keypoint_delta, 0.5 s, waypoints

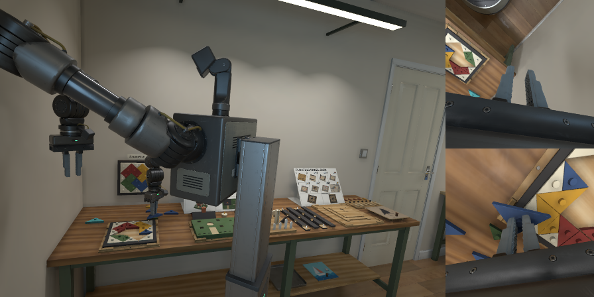R -339 550 1195, 0 100 0, -36 0 -93, 10. L -468 216 720, 0 100 0, -66 0 -75, 19. Base. Camera 1434, 1 14 99, 100 -8 0

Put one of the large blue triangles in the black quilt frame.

R491509375491501491511501507 L501500500 B500500500
